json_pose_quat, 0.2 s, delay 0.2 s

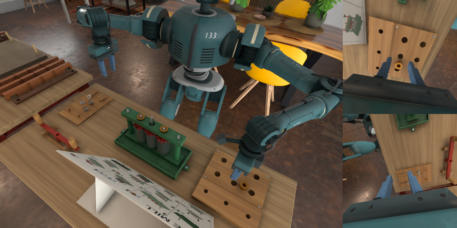R 310 -306 1027, 1 0 -100, 99 -16 1, 41. L 479 294 911, 1 0 -100, -99 17 -1, 44. Base. Camera 846 181 1475, -66 -24 -72, -38 92 5
{"right": {"position": [0.310, -0.306, 1.027], "rotation": [0.002, 0.760, 0.650, 0.004], "gripper": 0.041}, "left": {"position": [0.479, 0.294, 0.911], "rotation": [0.003, -0.645, 0.764, -0.003], "gripper": 0.044}, "base": [0.000, 0.000, 0.000]}

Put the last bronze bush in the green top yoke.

{"left": {"position": [0.482, 0.338, 0.884], "rotation": [0.005, -0.646, 0.764, -0.003]}}
